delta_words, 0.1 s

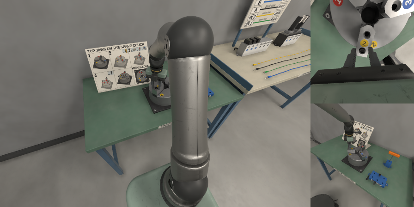R 6 533 576, 0 100 0, 94 0 -33, 31. Camera 1486, 0 77 64, 100 0 0

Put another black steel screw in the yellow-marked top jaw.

R right 1 up 6
